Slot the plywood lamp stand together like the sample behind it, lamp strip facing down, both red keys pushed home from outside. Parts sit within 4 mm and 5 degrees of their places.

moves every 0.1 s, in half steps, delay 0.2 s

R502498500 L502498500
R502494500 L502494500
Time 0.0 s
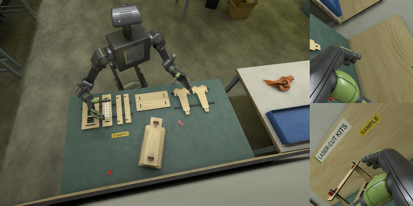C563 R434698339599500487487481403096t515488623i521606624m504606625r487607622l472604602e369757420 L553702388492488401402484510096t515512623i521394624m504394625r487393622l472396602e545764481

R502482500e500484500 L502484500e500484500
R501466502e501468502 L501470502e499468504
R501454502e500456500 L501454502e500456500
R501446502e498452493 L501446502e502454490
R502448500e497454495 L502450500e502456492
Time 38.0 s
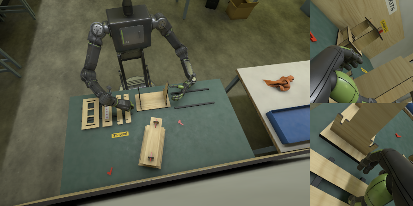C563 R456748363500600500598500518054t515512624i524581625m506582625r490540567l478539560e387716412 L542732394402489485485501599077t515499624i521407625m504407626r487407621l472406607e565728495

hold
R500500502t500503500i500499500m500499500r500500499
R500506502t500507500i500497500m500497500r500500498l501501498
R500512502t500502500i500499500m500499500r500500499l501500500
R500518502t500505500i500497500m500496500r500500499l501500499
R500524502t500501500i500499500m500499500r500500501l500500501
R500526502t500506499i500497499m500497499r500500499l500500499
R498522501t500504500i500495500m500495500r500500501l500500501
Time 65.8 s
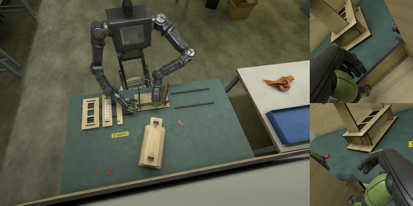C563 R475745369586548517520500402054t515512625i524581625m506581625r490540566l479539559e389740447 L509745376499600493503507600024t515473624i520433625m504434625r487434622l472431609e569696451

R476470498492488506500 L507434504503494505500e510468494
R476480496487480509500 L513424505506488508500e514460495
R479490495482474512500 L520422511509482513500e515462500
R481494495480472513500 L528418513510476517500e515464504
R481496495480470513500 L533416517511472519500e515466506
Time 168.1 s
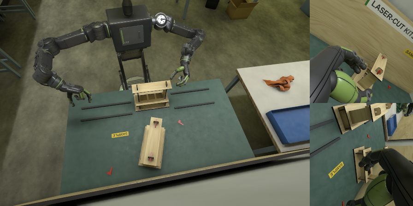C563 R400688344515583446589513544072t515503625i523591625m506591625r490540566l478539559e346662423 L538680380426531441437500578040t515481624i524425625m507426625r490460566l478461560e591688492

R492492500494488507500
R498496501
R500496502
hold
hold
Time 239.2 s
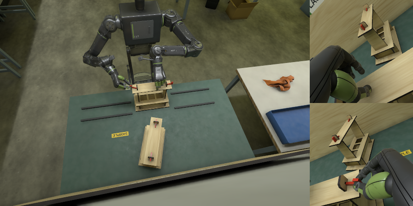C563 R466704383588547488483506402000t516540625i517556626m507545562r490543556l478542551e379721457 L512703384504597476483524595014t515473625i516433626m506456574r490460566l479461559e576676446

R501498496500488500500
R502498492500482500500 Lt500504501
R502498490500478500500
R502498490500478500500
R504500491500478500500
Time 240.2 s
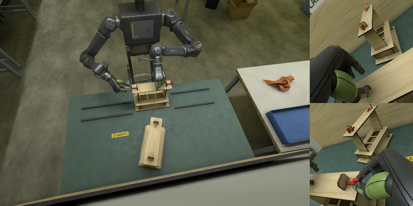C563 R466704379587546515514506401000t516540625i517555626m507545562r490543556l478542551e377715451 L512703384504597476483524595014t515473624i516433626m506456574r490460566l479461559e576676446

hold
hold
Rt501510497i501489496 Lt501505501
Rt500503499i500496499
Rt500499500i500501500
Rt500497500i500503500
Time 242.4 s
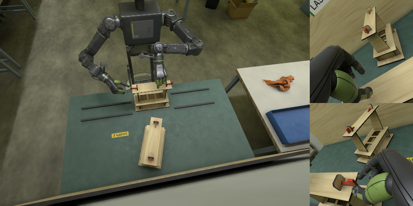C563 R462703378587546517517505402005t515533625i516561626m506544574r490540566l478539559e376712451 L514696384502597476482524595016t515476625i516434626m506456574r490460566l479461559e578673447

R503494503495498495500t500506499 L596486521497502536500i501506500
Rt500504499i501495499 L586498520498502539500t500496500i501506500
R501496502499500498500t500508497i501491497m500500498r500500498l500500499 L568504516500504539500t500497500i501506500
R500498502t500506498i501494498m500500497r500500497l500500497 L550510513500506539500t499496500i500506499
Rm500500497r500500497 L536512511501506537500t499496500i500505499
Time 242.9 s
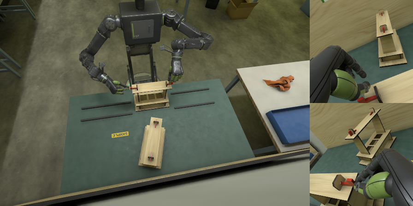C563 R462703378589543517518501402000t515540625i517552626m506544574r490540566l479539560e376714453 L534692389474593474477520595000t515465624i516443626m506456574r490460566l479461559e598678468

Rm500500497r500500497l501500497 L532514512501506537500t500496500
Rt501505498i501495498m500500497l500501498 L530516512501506537500t500495500
Rr500501498 L530518512503506538500t500498499
Rl500501499 L530518512503506538500t501494498i501507498m500500498r500500498l500500499
Rt500504499m500500499 L530516510500506539500t501495498i501506498m500500497r500500497l501500498
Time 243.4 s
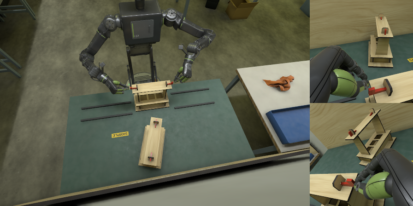C563 R462703378589542516518501402000t515541624i517552626m506544570r490540562l479539556e376714453 L543695392442578477477511597000t515461625i517448626m506456574r490460566l479461559e607683486

Ri500496499 L526518511501506537500m500500497r500500497l501500497
L522518510501506535500m500500497r500500497
L516518508502506532500t500495499i500501500r500499499l500499499e501516519
Ri501495498 L505518505500504523500m499500500r500499501l500500501
L491518502500502515500t500495499i500499500m500500501
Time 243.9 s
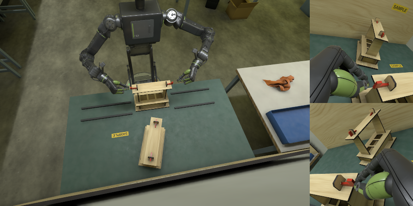C563 R462703378589542516518501402000t515541624i516552626m506544568r490541561l479540555e376715453 L550699395416551482480502598000t515462625i517451625m506456570r490460562l479461556e609688498

L482514499500502508500t501494498i501503499
Ri501496499 L477512500m500500499r500500499l500500499
Rt500504498 L481508501t500497499i501500500m500500499l500500499
L487506501m500500501r500500501l501500500
L494502500l501500501
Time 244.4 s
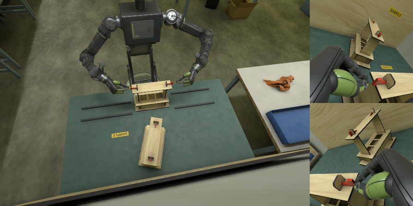C563 R462703378589542516518501402000t515541624i517552626m506544568r490541561l479540555e376715453 L548703395411543484482500598000t514461625i517450625m506456571r490459563l479461557e608691498

hold
Li499500500m500500501l500500501
Rt501503499
Ri501497499 Lt501495498i500502499
Rt500503499 Lt501494498i501504498m500500498r500500498l500500499
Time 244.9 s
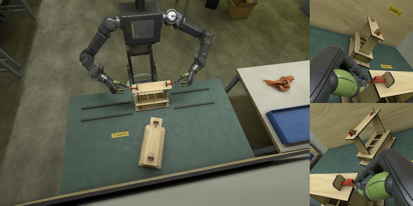C563 R462703378589542516518501402000t515540624i517552626m506544568r490541561l479540555e376715453 L546704394411543484482500598000t514461625i517449626m506456572r490459564l479461558e608691497

R501498502 L496496501m500500497l500499498
L491494502r500500497
R503496503 L487492503502502500500i500504499m500500498l500499498
R505496505498500500500 L485492502
R507498506 L484494500500502498500
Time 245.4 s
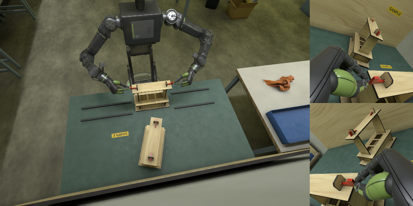C563 R462703378589542516518501402000t515540624i518552626m506544568r490541561l479540555e376715453 L545704394411543484482499598000t515459624i517448625m506456569r490459561l478460556e608691497

R507498504 L484496500t501496499
R510500502 L485498500i501504499
R513502505i500497499 L487498501i501505498
R515502506 L485500502t501493498i502509497
R517502506 L481502501t501492498m500500501r500500501l501501501
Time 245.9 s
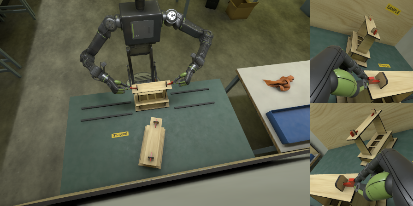C563 R464703379589542516517500402000t515540624i518551625m506544568r490541561l479540555e377715453 L542703394411544485483499599000t514460624i517448626m506456568r490459561l478460555e608691495

R517502506 L477502500
R515502506 L475504500
R515502506 L475504500i500509497m500500501
R515502506i500498499 L475502500t501492497
R515502506 L475502500t501491497
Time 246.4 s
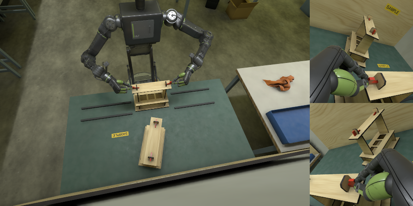C563 R468703379589543516517500402000t515540624i518551625m506544568r490541561l479540555e379716451 L539703393411543485483499598000t514459624i518449626m506456570r490459562l479461556e607691493

R515502506 L475502500i501509497
R518502509 L475502500
R520502509 L477502500
R522502510t500503498i500499500 L481502501
R520502509 L485500502
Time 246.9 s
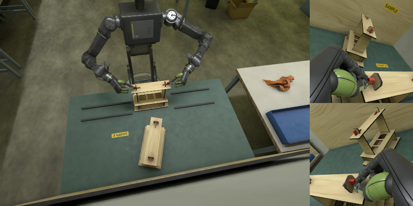C563 R469703380589543515517500401000t515539624i517550625m506544568r490541561l479540555e380717451 L535703392411544485483499598000t513460624i518450625m506456570r490459562l479461556e606692491

R518502509i501500500 L489500503
R514502508
hold
hold
R513500507
R511500507i500501500 L493500502
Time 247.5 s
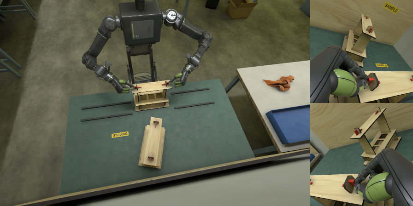C563 R471703380589543515517500401000t514538623i518549624m506544568r490541561l479540555e381717450 L534703392411544485483499598000t513460624i518450625m506456570r490459562l479461556e606692491

R507500506t500503499
R505500503500500500500i500502501 L496500501r500500501
R501498502t500500499i499504501m500500501r500500501l500500501 L500498502500500500500t502495498i500504498m500500501l500500501
R500498502t500495500i499510502m500500504r500500502l500500502 L501498502t502502500i499496500m500500503r500500502l500500502
R496498501t500491501i498514502m500500506 L503498503t501506500i498490500m500500504r500500502
R492498500t500493501i499512501r500500502l500500502 L510498502t501507500r500500502l500500502
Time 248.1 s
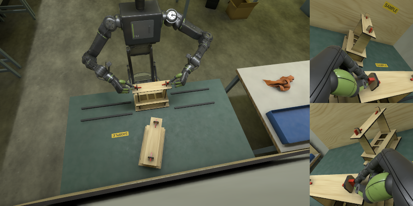C563 R471703380589543515517500401000t514538623i518551625m506544569r490541561l478540556e380717450 L534703392411544485483499599000t514460624i517449625m506456571r490459563l479461557e606692491

R486496498i499505500r500500502l500500502 L517496504r500500502
R478494498t500494500i499506499 L525494506t500506500i499494500l500500501
R466488495t501487501i499513500r500500502 L537486509t500515500i499485500
R452482494i499512500l501499501 L549478511
R438472490t500493500r500499501 L562468514
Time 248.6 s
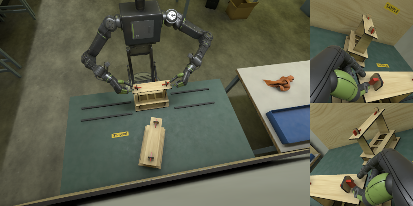C563 R468703379589543515517500401010t514530624i516564626m506544574r490541564l478540558e379716451 L538703393411544485483499598005t515467624i516439625m506456574r490460565l478461559e607692493

R428462490 L570462516e513476528
R426458489 L571460514
R433460489i500499499 L563462512
R451470491 L545474510
R468480496i500499500 L527482507
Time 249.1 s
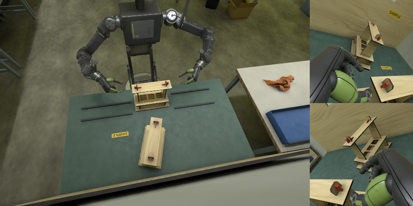C563 R451695376589543515517500401026t515519624i515576626m506544574r490540566l479539559e372710453 L554695396411544485483499599025t514481624i515426625m506456574r490459566l478461559e610687500

L513490505
R496496501t500501500i500499500
R500498502
hold
hold
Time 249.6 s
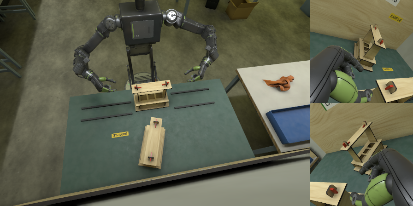C563 R444691374589542515517500401025t515519624i515574625m506544574r490540566l479539559e370707453 L561691397411544485483499599025t514481624i515426625m506456574r490459566l478461559e611685502

hold
L498498501
hold
L498498501
hold
L500498502
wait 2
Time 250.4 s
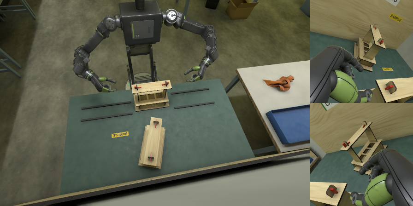C563 R444691374589542515517500401025t515519624i515574625m506544574r490540566l479539559e370707453 L561691397411544485483499599025t514481624i515426625m506456574r490459566l478461559e611685501

hold
hold
hold
hold
hold
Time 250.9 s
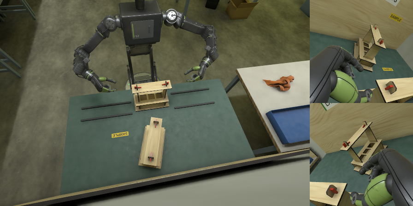C563 R444691374589542515517500401025t515519624i515574625m506544574r490540566l479539559e370707453 L561691397411544485483499599025t514481624i515426625m506456574r490459566l478461559e611685501

done
